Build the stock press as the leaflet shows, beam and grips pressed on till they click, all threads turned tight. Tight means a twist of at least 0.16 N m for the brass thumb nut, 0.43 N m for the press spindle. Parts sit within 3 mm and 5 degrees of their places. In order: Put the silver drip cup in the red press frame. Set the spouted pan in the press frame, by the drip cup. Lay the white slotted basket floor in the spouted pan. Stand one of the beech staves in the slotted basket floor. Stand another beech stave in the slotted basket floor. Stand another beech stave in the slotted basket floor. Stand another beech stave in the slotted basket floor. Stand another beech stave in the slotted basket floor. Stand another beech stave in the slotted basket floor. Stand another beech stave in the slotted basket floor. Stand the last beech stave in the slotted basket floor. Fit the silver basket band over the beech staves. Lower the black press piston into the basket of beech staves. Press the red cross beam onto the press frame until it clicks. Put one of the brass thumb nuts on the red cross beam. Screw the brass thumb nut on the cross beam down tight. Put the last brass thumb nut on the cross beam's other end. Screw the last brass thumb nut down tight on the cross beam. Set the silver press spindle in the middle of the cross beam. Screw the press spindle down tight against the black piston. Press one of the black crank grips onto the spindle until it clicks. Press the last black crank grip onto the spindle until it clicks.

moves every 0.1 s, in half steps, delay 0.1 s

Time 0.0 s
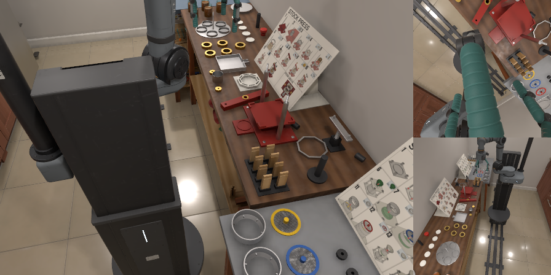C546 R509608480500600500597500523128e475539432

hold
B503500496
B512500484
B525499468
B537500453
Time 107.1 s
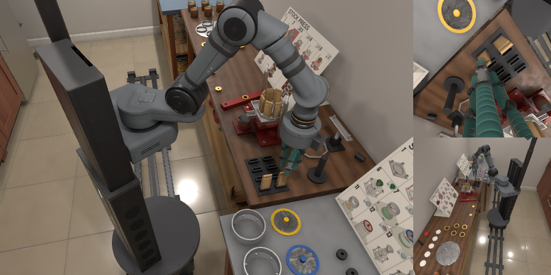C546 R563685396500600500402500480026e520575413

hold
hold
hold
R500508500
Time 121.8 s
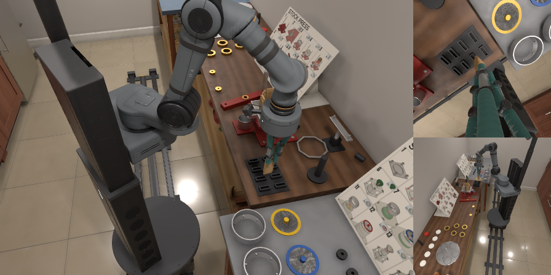C546 R548672398500600500532500405011e500568408

R514456577502460501500
R513466576502460501500
R513470576504460501500
R513476576504460501500
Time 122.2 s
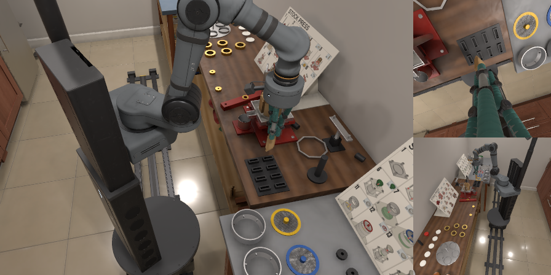C546 R551662414499600501558501419011e497566415

R513478576503460500500
R515480575501462498500
R515480575503462500500
R517480574503460500500
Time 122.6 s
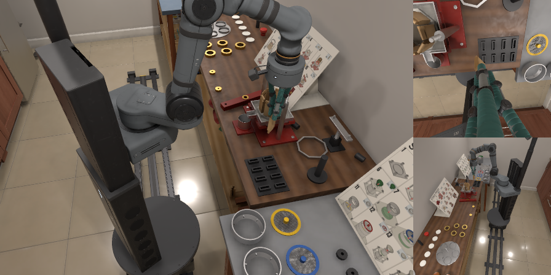C546 R554658430499600502580502439011e498566421

R518480572503460500500
R519480571503462500500
R524480572504462498500
R528480570504462498500
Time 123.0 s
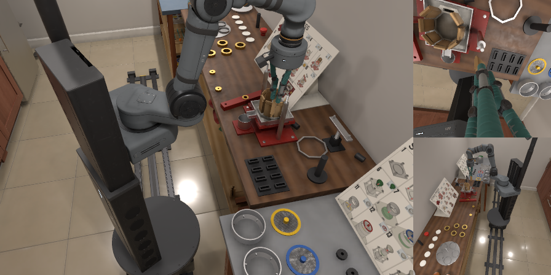C546 R558653446498600503594503465011e503567427

R529480568503462497500
R536480566503462497500
R542482566503462497500
R547492562501462498500
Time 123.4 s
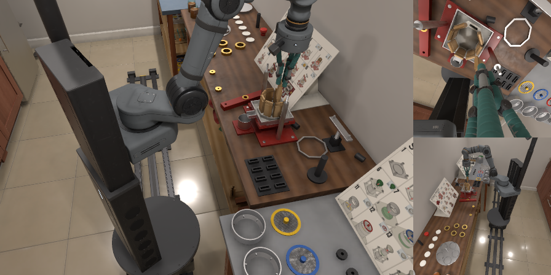C546 R565648461498600505600502494011e510570435

R548504561503462497500
R540532552503470497500
R529562537503480497500
R515582520501488498500
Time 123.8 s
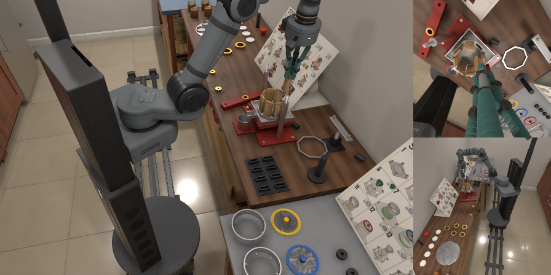C546 R574652473498600505598501519011e521576444

R504588508
R497570503
R497544500
R500518500501502498500
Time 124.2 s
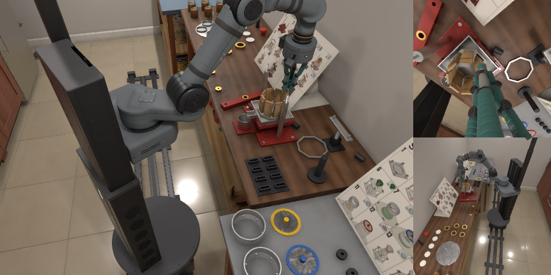C546 R575668475498600505597501523011e525579446

hold
R498500499
hold
hold
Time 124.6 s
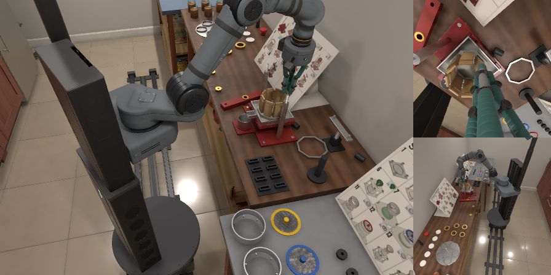C546 R575670475499600506598500522011e525580446

R501504498
R501508498
R501510498
R501508498
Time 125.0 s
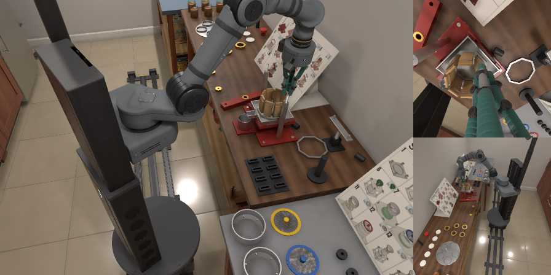C546 R575671475498600506598500522011e525580446

R500504500
hold
R500502500
R501502498
hold
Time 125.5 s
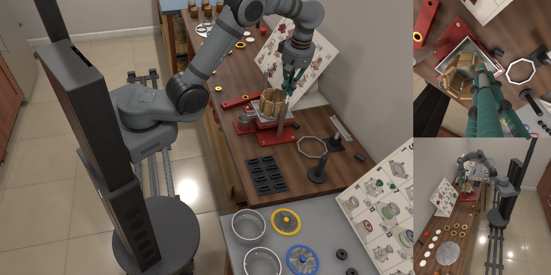C546 R575672475499600506598500522011e526580446

hold
R501506498
R501508498496500499500
hold
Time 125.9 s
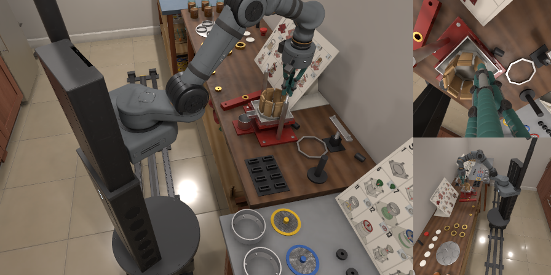C546 R575672475498600506598500522011e526580446

R500508500
hold
hold
R501504498500500500500
R501498498502500501500
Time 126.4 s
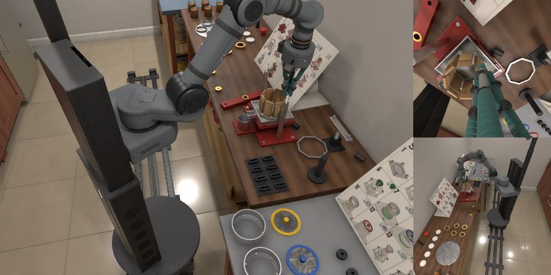C546 R575672475499600505598500522011e526580446

R500494500
R500488503
hold
R499496502
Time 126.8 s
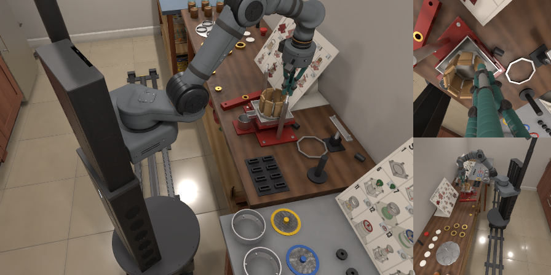C546 R575671475498600506598500522011e526580446

R500500500
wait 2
R500502500
R500506500
R500508500
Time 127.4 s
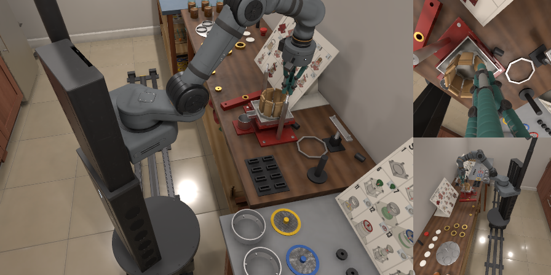C546 R575670475498600506598500522011e525580446

R500508500
hold
hold
R501500498
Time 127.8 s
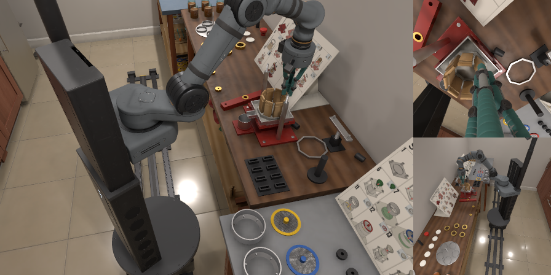C546 R575672475498600506598500522011e526580446

hold
R503502497
R500502497498502499500
R501504498
R500506500496500499500
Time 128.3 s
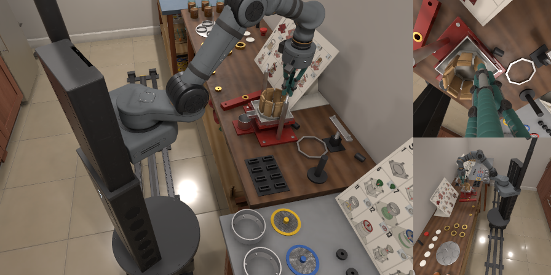C546 R575672475499600506598500521011e526580446

hold
hold
hold
R501502498500500500500
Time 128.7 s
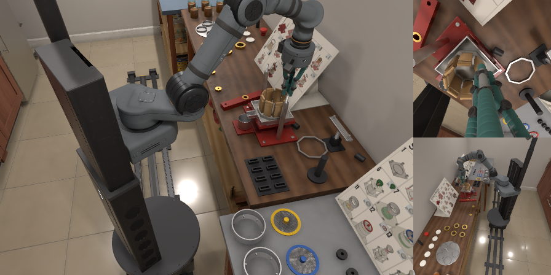C546 R575672475499600505598500521011e526580447

R501498498502500501500
R500492500
R500488503
hold
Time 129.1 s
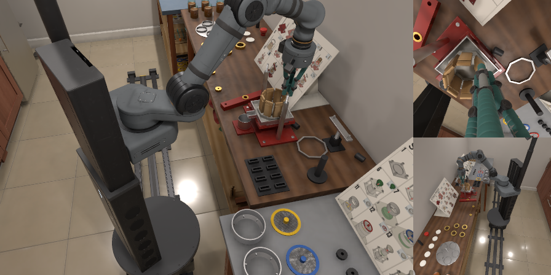C546 R575671475498600506598500521011e526580446

R499496502
hold
hold
R500504500
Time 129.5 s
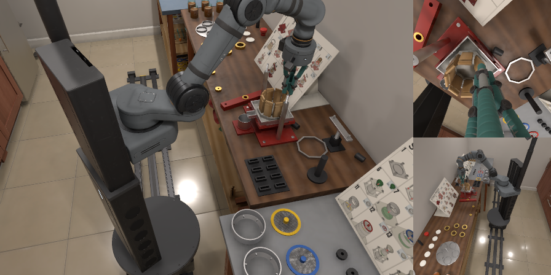C546 R575670475498600505598500521011e525580446

R500508500501498498500
R500508500
R500506500500500500500
hold
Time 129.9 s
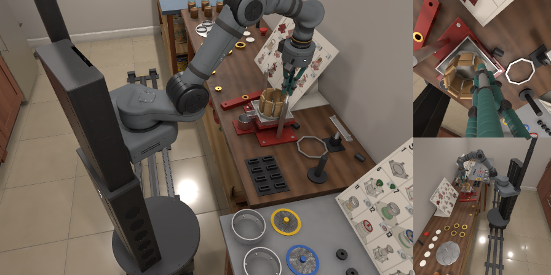C546 R575671475499600506598500522011e525580446

R500502500
hold
R500500497
hold
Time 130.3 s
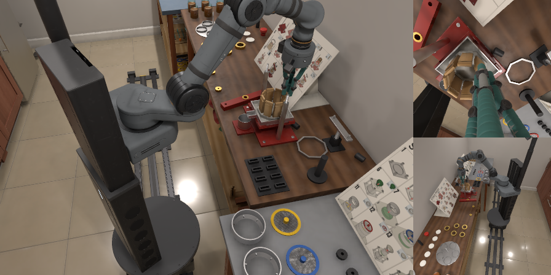C546 R575672475499600506598500522011e526580446

R500502497
R500504500498500499500
R500506500
R500506500497500500500
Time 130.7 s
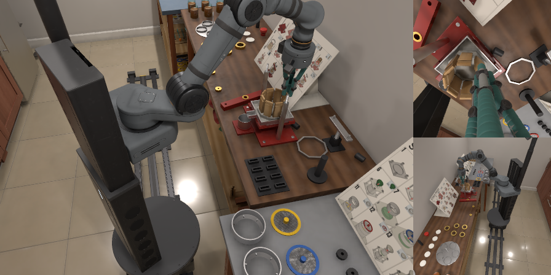C546 R575672475499600506598500522011e526580446

hold
hold
R500506500
hold
R500502500500500500500
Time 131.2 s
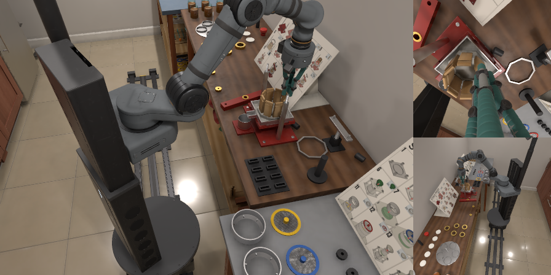C546 R575672475499600505598500522011e526580446

R500496500
R500492500
R500488503
R500492503
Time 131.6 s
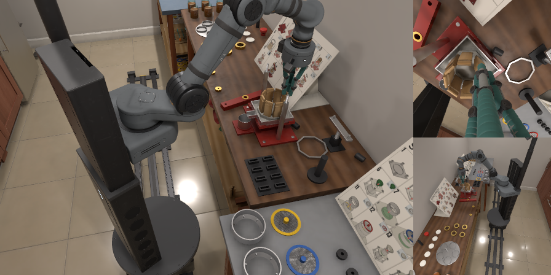C546 R575671475499600505598500522011e525580446

hold
R500500500502500501500
hold
hold
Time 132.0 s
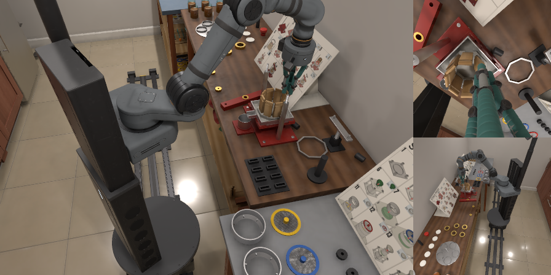C546 R575670475499600506598500522011e525580446

R498504499
R498506499
R501506498
R501506498
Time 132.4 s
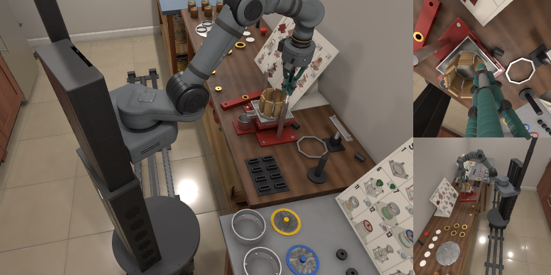C546 R575671475499600506598500522011e525580446

hold
R501502498498500499500
hold
R500500497497500500500
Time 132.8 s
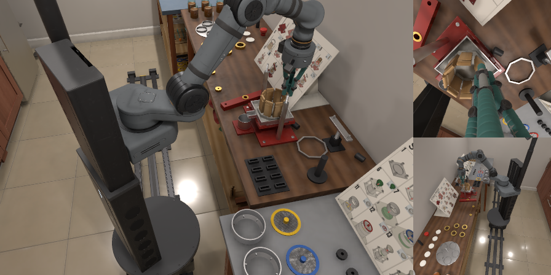C546 R575672475499600505598500522011e526580446

hold
hold
R500502500
R500504500498500499500
R500504503
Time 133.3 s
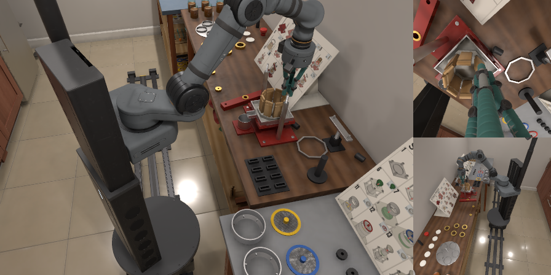C546 R575672474499600504598500522011e526580447

R500504503498500499500
hold
R500502500
hold
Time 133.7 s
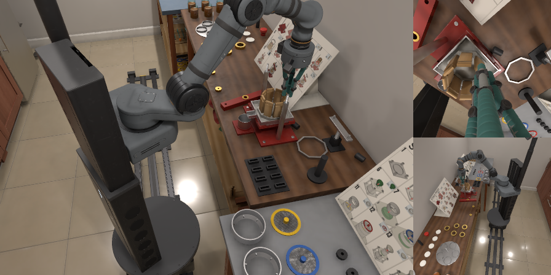C546 R575673475500600503598500522011e526580447

hold
R499504502497500500500
R499506504
R498508506496500499500
R496506505496502499500
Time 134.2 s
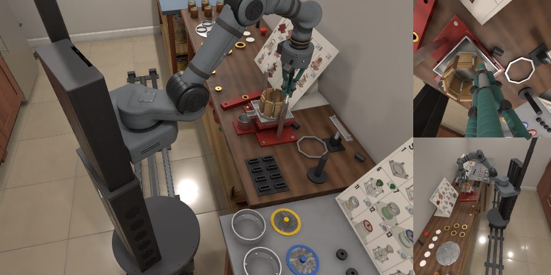C546 R575673475500600502598500521011e526580448

R496506502
R499506502498500499510
R500504500500500500509
hold
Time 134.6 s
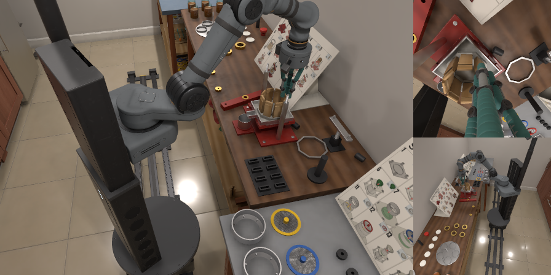C546 R575675476501600500598499521015e526580450

hold
R500496500
R500486500
R501474498
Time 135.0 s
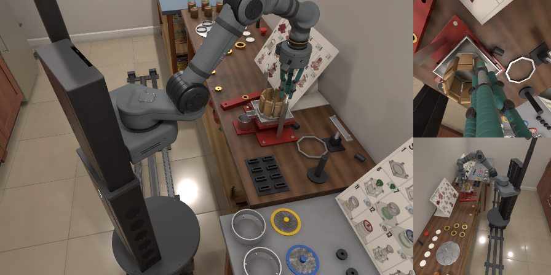C546 R575674476500600500598500521020e526580449

R507466488500502500500
R516464474500504500500
R532486452500510500500
R545512431499514502540
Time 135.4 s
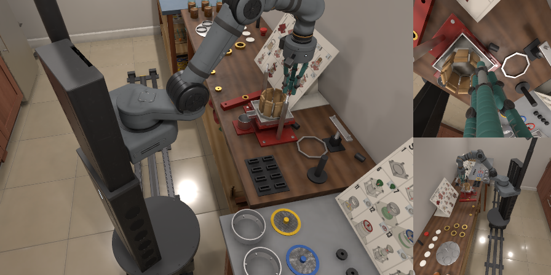C546 R577667472501600500598499518020e525579448

R552536419499516502540
R552548419500516500540
R551556420501514498540
R549562426500514497540
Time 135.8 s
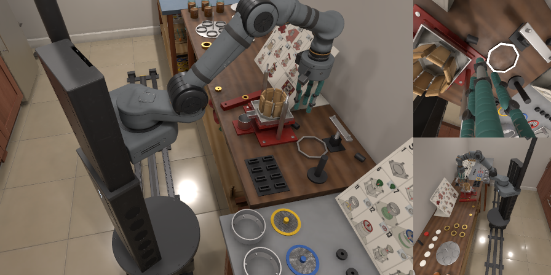C546 R588675455499600500600501507039e533584441

R545574433498514499540
R539584444500512500540
R527588458501508498540e534550471
R516582474500504497540e527544481
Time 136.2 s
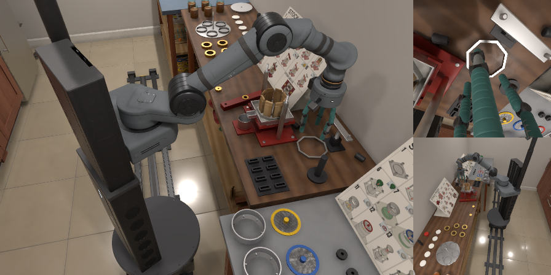C546 R597692441499600500600501497075e543594434

R507560488500502497540
R503538500500502497536
R500518503
hold
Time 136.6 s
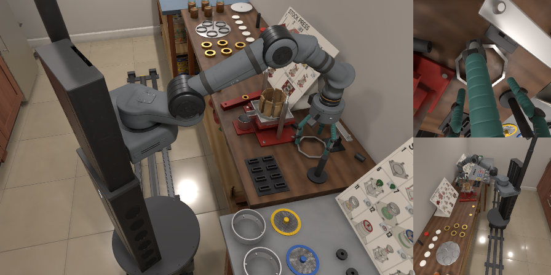C546 R598704439500600500600500496111e547602431

hold
R500500500
R500502500
R500512500
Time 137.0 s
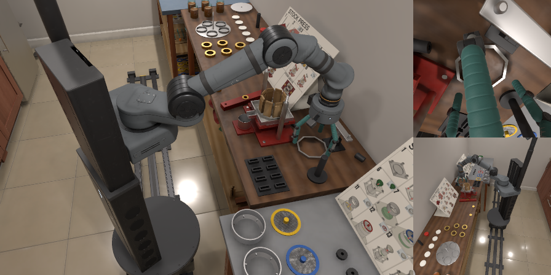C546 R598704439500600500600500495124e547602431

R500524500500498500500
R500530500
R502526501
R500514500
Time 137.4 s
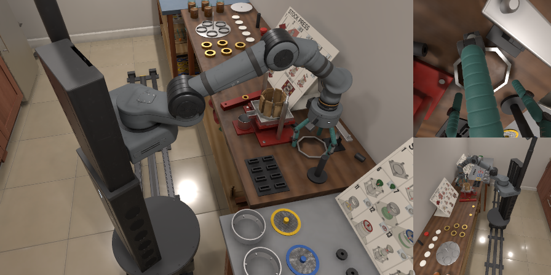C546 R599709439500600500600500496124e548604431

R500506500
hold
hold
R500498500500500500480
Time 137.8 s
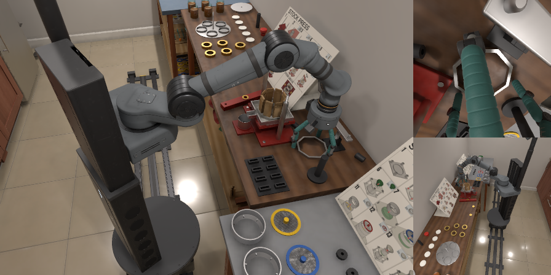C546 R599710439500600500600500496124e549605431

hold
hold
hold
hold
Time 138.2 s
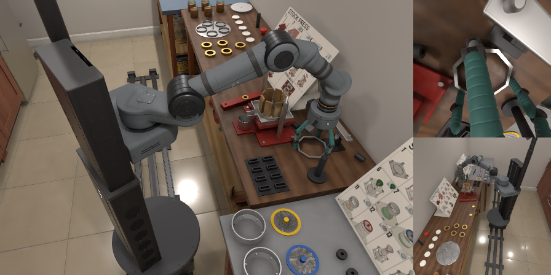C546 R599710439500600500600500496110e549605431

hold
R500502500500500500491
hold
R500500500
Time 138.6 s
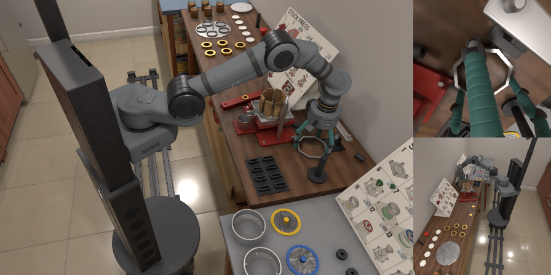C546 R599710439500600500600500496109e549605431

R501490498
R500474500
R500448500
R497424503
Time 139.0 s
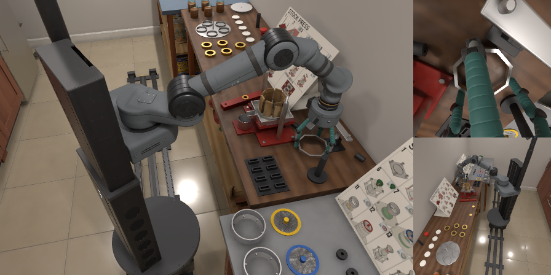C546 R599706439500600500600500496109e548604431

R496406507
R494398511499498502500
R492398516499496502500
R487400525500496503500
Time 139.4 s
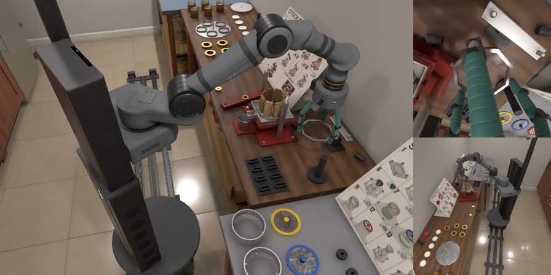C546 R598686441500600500600500497109e543595432

R480408540502494501500
R471422554500492500500
R460448570499488502500
R452472580499486502500
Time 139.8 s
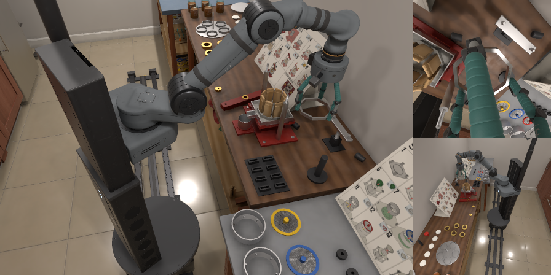C546 R593668450501600500600499503109e536587436

R445490585500486500500
R438498581500486500500
R425500568500486500500
R417500550500486503500
